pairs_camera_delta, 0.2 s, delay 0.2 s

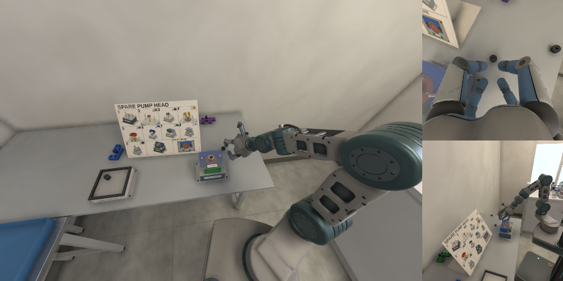R 110 36 752, -37 12 92, 85 44 28, 37, tips 0 -28 158, 28 0 158, 0 28 158, -28 0 157. Base. Head 12 49. Camera 1539, 0 -66 -75

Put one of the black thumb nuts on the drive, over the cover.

position x=+0 y=+2 z=+5 rotation rx=+0.4 ry=+0.0 rz=+1.2 grip=-1 index index_x=+0 index_y=+0 index_z=+0 middle middle_x=+0 middle_y=+0 middle_z=+0 ring ring_x=-1 ring_y=+0 ring_z=+0 | base forward=+0 left=+0 turn_left=+0.0
